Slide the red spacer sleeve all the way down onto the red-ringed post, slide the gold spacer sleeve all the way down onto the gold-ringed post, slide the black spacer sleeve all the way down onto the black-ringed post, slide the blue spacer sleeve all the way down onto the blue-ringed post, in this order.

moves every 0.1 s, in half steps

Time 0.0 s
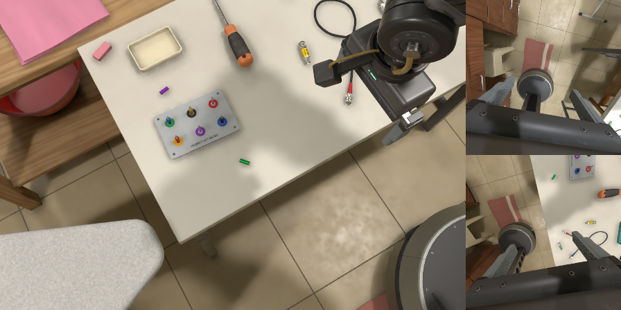C572 R544645316500600500451500587110e586557359 L576644192500600500451500587110e636550173

hold
R500504500 L500504500
R500514500e500514500 L500514500e500514500
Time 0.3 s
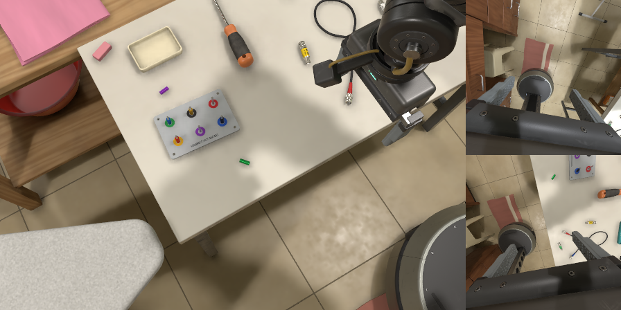C572 R544645316500600500451500587110e585558359 L576644192500600500451500587110e636550173

R500528500e500528500 L500528500e500528500
R500542500e500542500 L500542500e500542500
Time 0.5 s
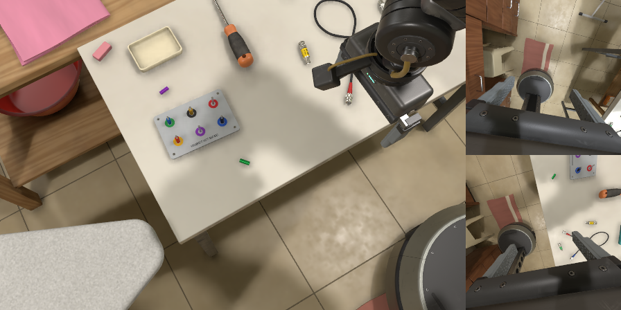C572 R544648316500600500451500587110e585560359 L576647192500600500451500587110e635552173

R500552500e497548501 L500552500e498548499
R501554498e497550501 L500554500e497550498
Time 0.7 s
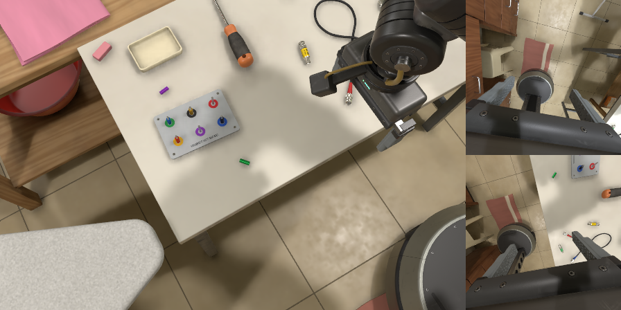C572 R544653316500600500451500587110e585565359 L576652192500600500451500587110e635557173

R501548498e499548502 L500550500e498548499
R500544500e500544500 L500544500e500544500
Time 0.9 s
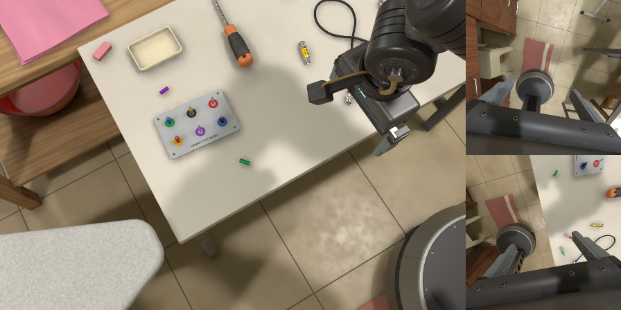C572 R544658316500600500451500587110e585569359 L576657192500600500451500587110e635562172

R502544501e500544500 L503544499e500544500
R500544500e500544500 L503544499e500544500
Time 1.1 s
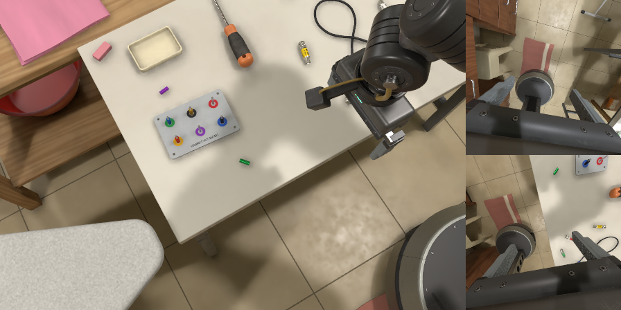C572 R544663316500600500451500587110e585574359 L576662192500600500451500587110e635566173

R500542500e500544500 L500542500e500544500
R500542500e500544500 L500542500e502544501
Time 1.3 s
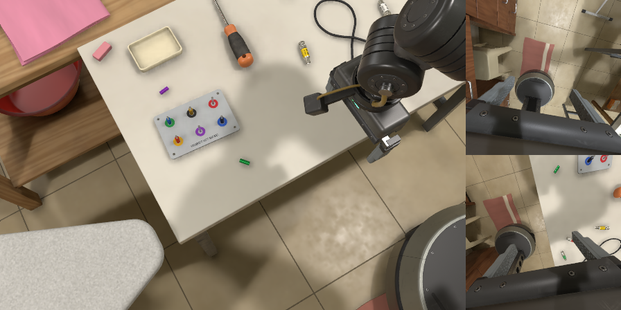C572 R544667316500600500451500587110e585578359 L576666192500600500451500587110e635571172

R501546498e500546500 L500546500e500546500
R501544498e500546500 L500544500e500546500
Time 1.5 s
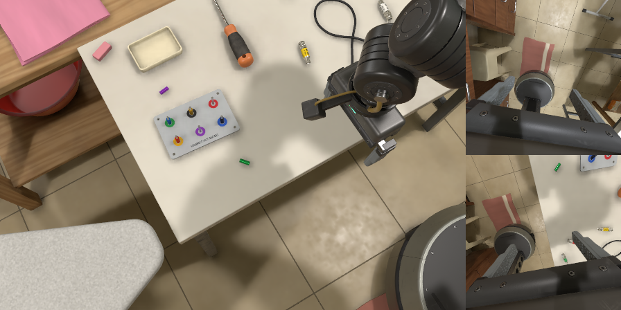C572 R544670316500600500451500587110e585583359 L576669192500600500451500587110e635575173

R500542500e500544500 L500544500e500544500
R500540500e502542501 L500540500e502542501
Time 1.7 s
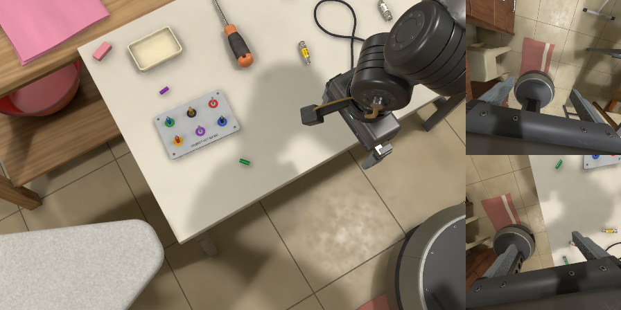C572 R544676316500600500451500587110e585587359 L576675192500600500451500587110e635580173

R500532500e506538499 L503532499e506538502
R500518500e506524499 L500518500
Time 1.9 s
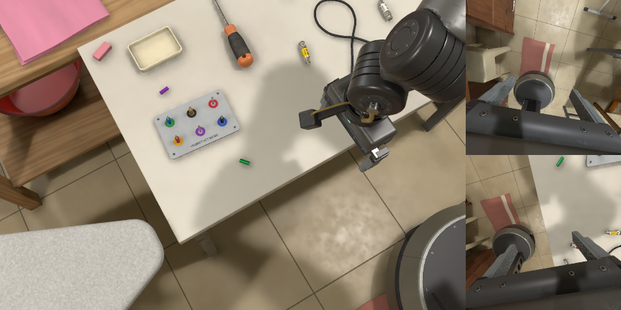C572 R544679316500600500451500587110e585591359 L576679192500600500451500587110e635583173

hold
hold
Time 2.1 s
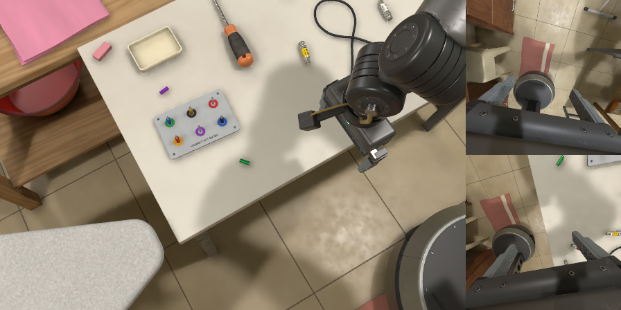C572 R544680316500600500451500587110e586592359 L576679192500600500451500587110e636585173

hold
hold
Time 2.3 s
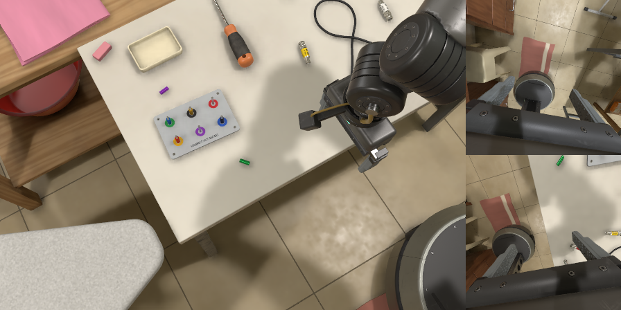C572 R544680316500600500451500587110e586592359 L576679192500600500451500587110e636585173

hold
R477504502499504504460
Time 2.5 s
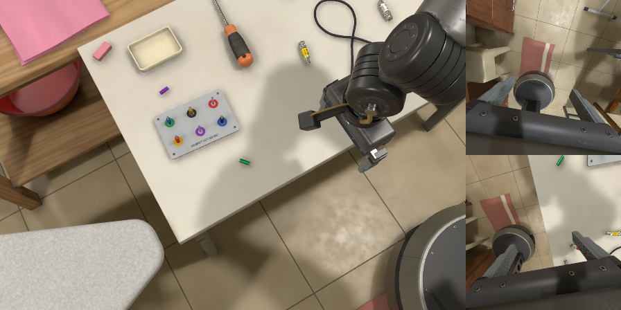C572 R544680316500600500451500587110e586592359 L576679192500600500451500587110e636585173

R451506506498506511460
R417510510497510519460
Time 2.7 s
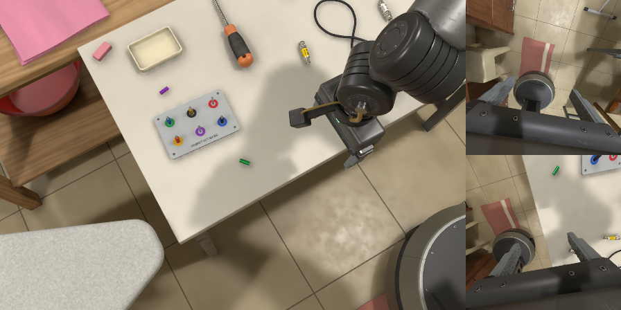C572 R538681316495600499453499588086e584593358 L576679192500600500451500587110e636585173

R399512512496514524460 L500500500
R387514515495516526460
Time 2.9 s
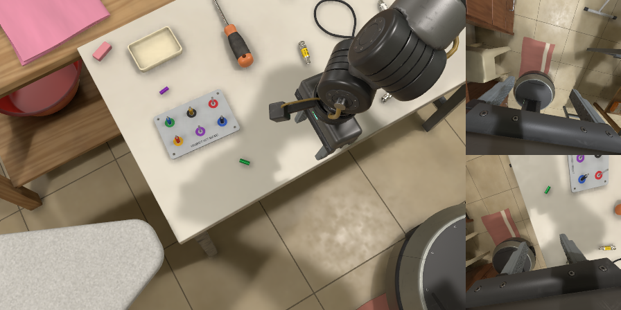C572 R527682318487599498458496591057e582595357 L576679192500600500451500587110e636585173

R383514514492514526460
R383514514491514528472
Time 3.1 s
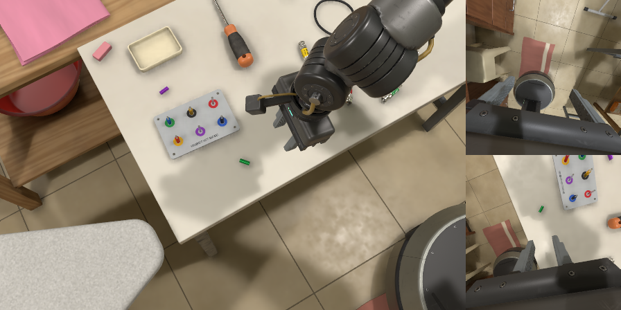C572 R519683319481598497461496592036e580597356 L576679192500600500451500587110e636585173

R383514514491514528500
R383516514491516528500
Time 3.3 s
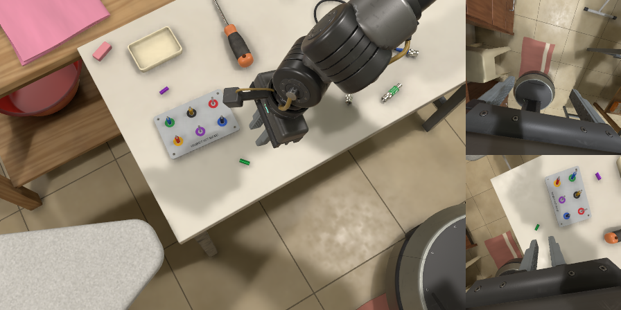C572 R505685320471595495467495594022e577600355 L576679192500600500451500587110e636585173

R386518513491514528500
R386520513490514527500
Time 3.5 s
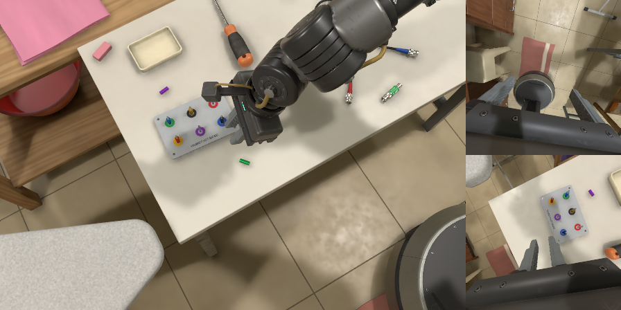C572 R493687321462592494472495596022e574603353 L576679192500600500451500587110e636585173

R389520513490514527500
R396522513491514525500
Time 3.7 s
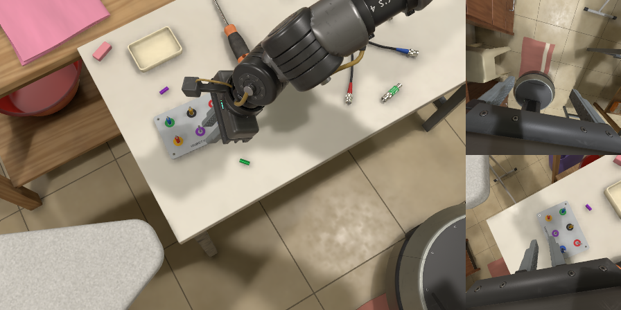C572 R482689323454589492477497597022e570607351 L576679192500600500451500587110e636585173

R407522511490512522500
R431522507491508518500
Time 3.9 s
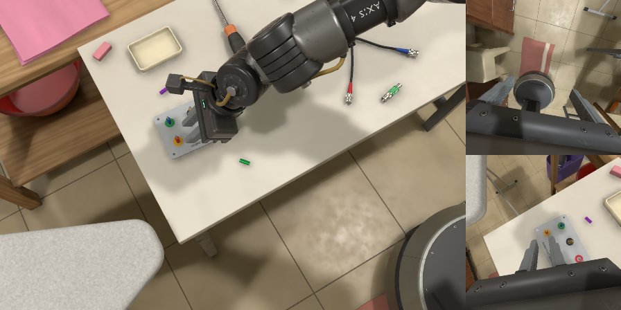C572 R474691324449585491481499598022e567611349 L576679192500600500451500587110e636585173

R453520505493506514500
R474514502
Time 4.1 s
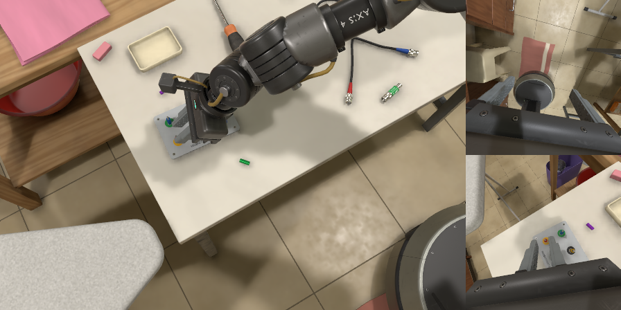C572 R469693324445583491483500599022e565614348 L576679192500600500451500587110e636585173

R490508501498502506500
R498504499
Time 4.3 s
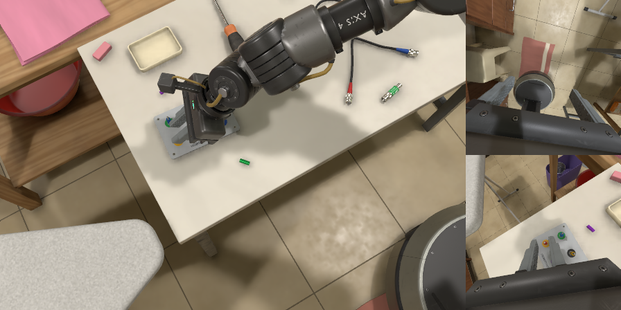C572 R469694324444582491483500599022e565615348 L576679192500600500451500587110e636585173

R500504500
hold
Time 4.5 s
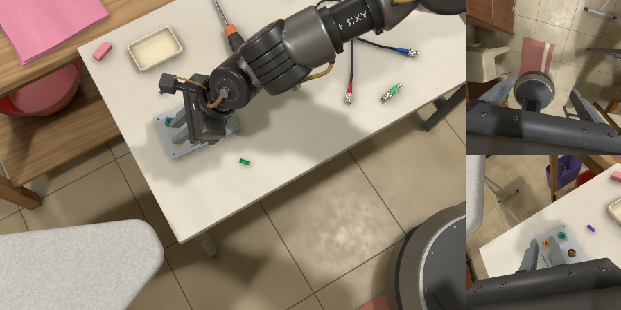C572 R469694324443582491483500599022e565616348 L576679192500600500451500587110e636585173

hold
R501500498
hold
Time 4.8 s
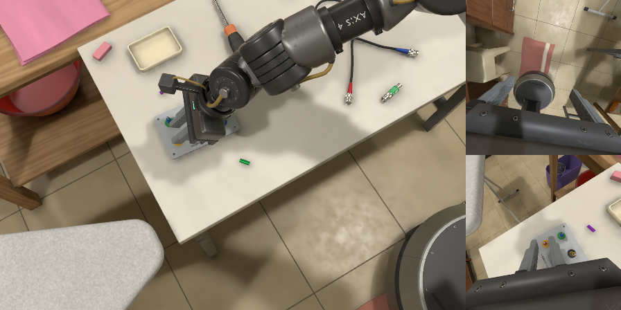C572 R469695324443582491483500599022e565616348 L576679192500600500451500587110e636585173

hold
hold
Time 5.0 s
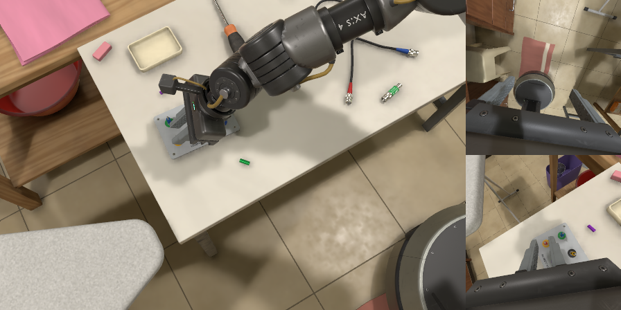C572 R469695324443582491483500599022e565616348 L576679192500600500451500587110e636585173

R500514500
R500528500
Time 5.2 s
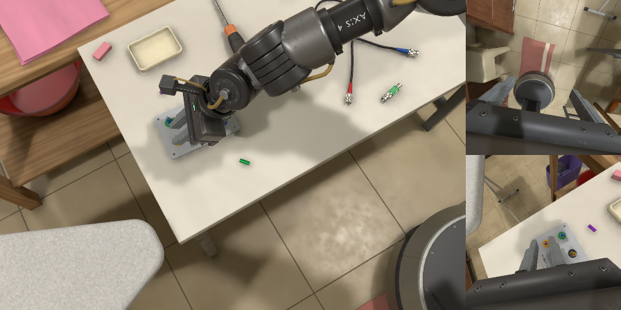C572 R469696324443582491483500599022e564616348 L576679192500600500451500587110e636585173

R502538501
R500534500
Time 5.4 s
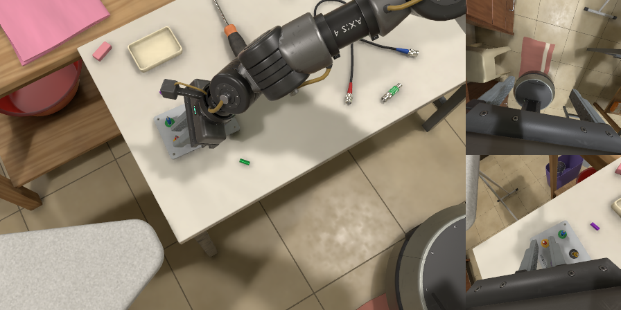C572 R469699324443582491484500599022e564618348 L576679192500600500451500587110e636585173

R500528500
R500516500
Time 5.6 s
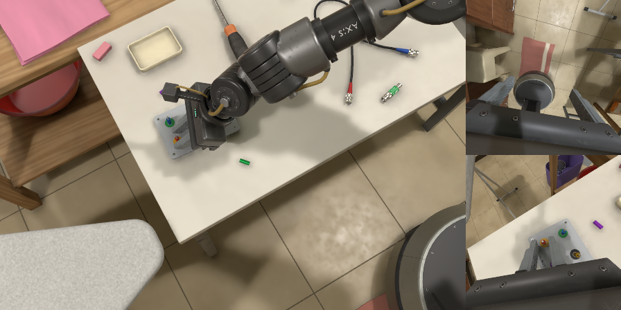C572 R469703324444582491483500599022e563620348 L576679192500600500451500587110e636585173

hold
hold
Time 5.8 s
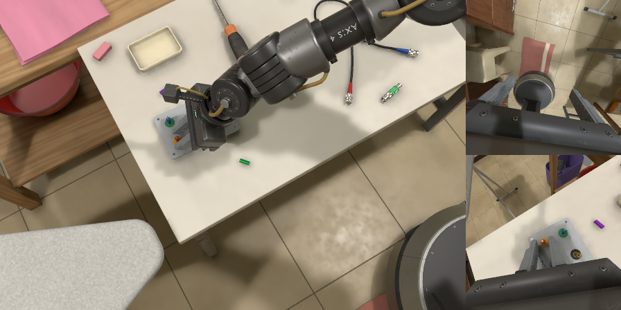C572 R469703324443582491483500599022e563620348 L576679192500600500451500587110e636585173

hold
R500498500500500500478
hold
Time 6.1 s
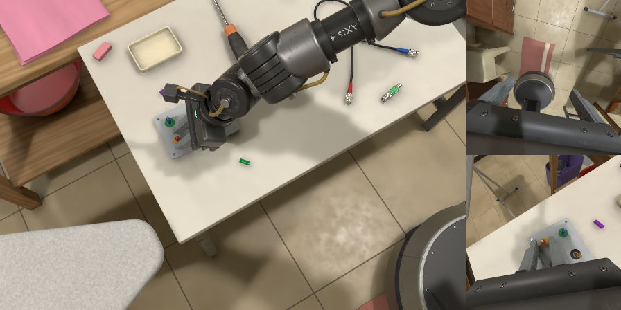C572 R469703324443582491483500599021e563620348 L576679192500600500451500587110e636585173

hold
hold
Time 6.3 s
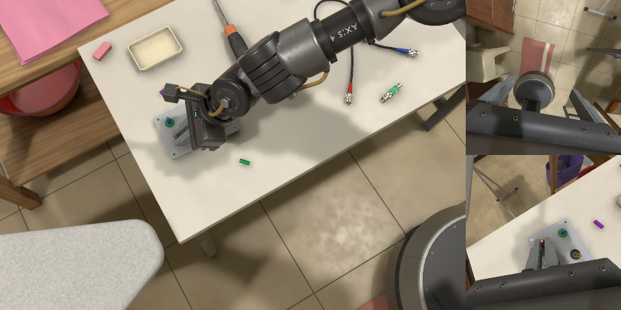C572 R469703324444582491483500599007e563620348 L576679192500600500451500587110e636585173

hold
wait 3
R500492500
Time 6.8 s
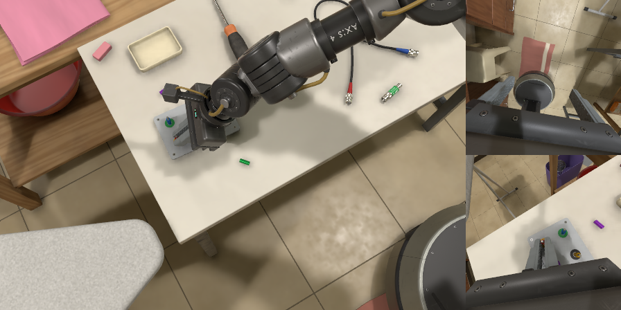C572 R469703324443582491483500599007e563620348 L576679192500600500451500587110e636585173

R500482500
R501470498
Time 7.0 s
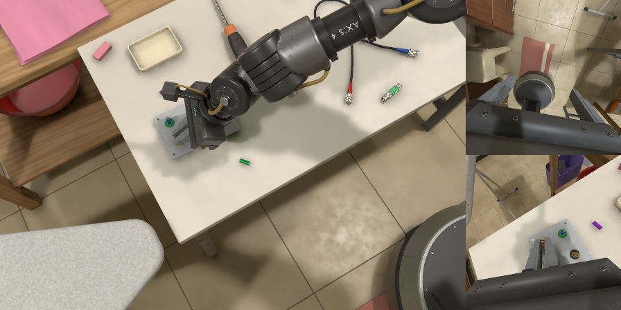C572 R469701324443582491483500599007e563619348 L576679192500600500451500587110e636585173

R503462499
R503462499
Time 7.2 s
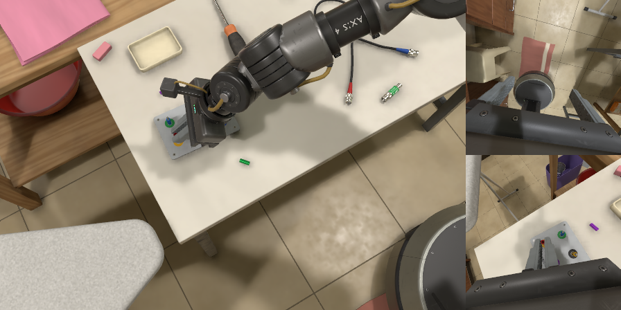C572 R469697324443582491484500599007e564617348 L576679192500600500451500587110e636585173

R503466502
R511476512
